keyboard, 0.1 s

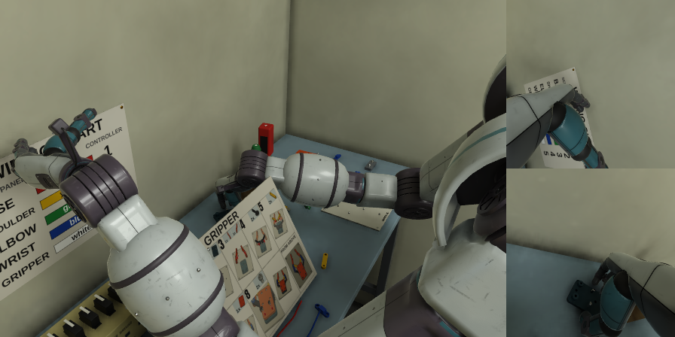R -79 853 1120, -1 100 1, -47 -1 88, 40, tips 22 16 146, 22 100 147, 9 54 93. L -366 372 734, -14 -9 99, 90 -43 9, 119, tips 21 14 152, 30 -130 154, 6 -130 154. Base. Camera 868, 0 52 85, 100 0 0

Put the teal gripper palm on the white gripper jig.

R> f2
